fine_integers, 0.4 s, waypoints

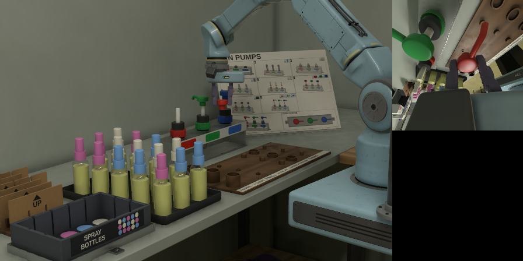R 641 -76 957, -6 9 -99, -71 -70 -2, 32. Base. Camera -595 1309 1298, 67 -71 -22, -73 -69 -2
64136,-7633,95696,-28339,11905,1392,3182,0,0,0

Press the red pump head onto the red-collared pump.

67479,937,99500,-29436,10177,627,2218,2,10,0
